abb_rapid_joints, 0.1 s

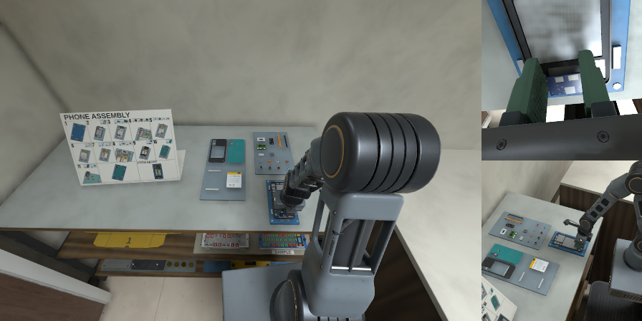R joints 9 15 142 10 14 -11, 367 -38 38, 16 2 -99, -12 -99 -4, 31. Torso joints 513. Base. Head -6 47. Camera 19 158 691, 68 -7 -73, -11 -99 0
MoveAbsJ [8.5,15.3,142.0,10.0,14.2,-11.0], vmax, fine, tool0;
g_MoveTo 31.2;
Set_torso [513.3];
Set_base [0.0,0.0,0.0];
Set_head [-6.1,46.9];

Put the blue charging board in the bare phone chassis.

MoveAbsJ [8.4,15.6,141.6,9.4,14.8,-10.3], vmax, fine, tool0;
g_MoveTo 28.4;
